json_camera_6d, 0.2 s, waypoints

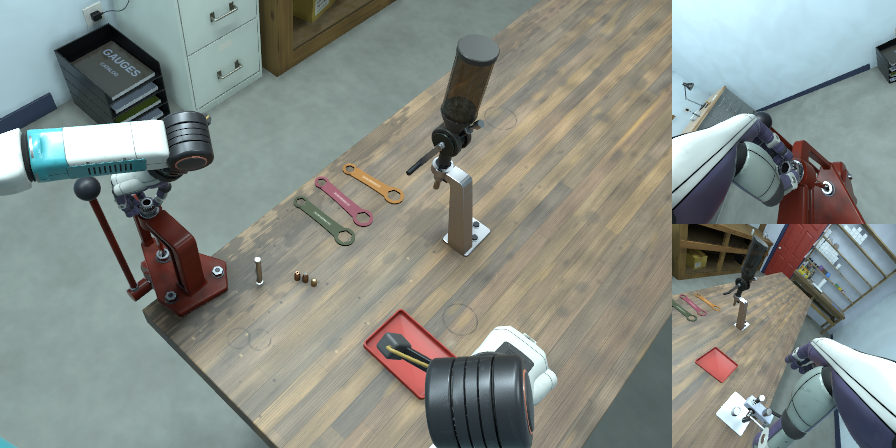R 158 179 681, -6 58 81, 68 -57 46, 93, tips 15 -10 122, 21 103 119, 4 105 123, -13 105 119, -28 101 98. L -334 -44 1092, -6 58 81, 98 19 -6, 17, tips 16 -31 122, 21 -61 122, 4 -64 123, -12 -58 120, -28 -61 108. Camera 1085, 6 -58 -81
{"right": {"position": [0.158, 0.179, 0.681], "rotation": [-0.732, -0.580, 0.358, 0.679, -0.573, 0.459], "gripper": 0.093, "thumb": [0.015, -0.010, 0.122], "index": [0.021, 0.103, 0.119], "middle": [0.004, 0.105, 0.123], "ring": [-0.013, 0.105, 0.119], "little": [-0.028, 0.101, 0.098]}, "left": {"position": [-0.334, -0.044, 1.092], "rotation": [0.192, -0.794, 0.577, 0.979, 0.192, -0.062], "gripper": 0.017, "thumb": [0.016, -0.031, 0.122], "index": [0.021, -0.061, 0.122], "middle": [0.004, -0.064, 0.123], "ring": [-0.012, -0.058, 0.120], "little": [-0.028, -0.061, 0.108]}}

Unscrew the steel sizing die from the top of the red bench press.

{"right": {"position": [0.157, 0.179, 0.681], "rotation": [-0.733, -0.579, 0.357, 0.677, -0.575, 0.459], "gripper": 0.093, "thumb": [0.015, -0.010, 0.122], "index": [0.021, 0.103, 0.119], "middle": [0.004, 0.105, 0.123], "ring": [-0.013, 0.105, 0.119], "little": [-0.028, 0.101, 0.098]}, "left": {"position": [-0.335, -0.044, 1.090], "rotation": [0.200, -0.791, 0.578, 0.978, 0.196, -0.069], "gripper": 0.003, "thumb": [0.017, -0.054, 0.112], "index": [0.020, -0.050, 0.119], "middle": [0.005, -0.057, 0.120], "ring": [-0.012, -0.058, 0.120], "little": [-0.028, -0.061, 0.108]}}
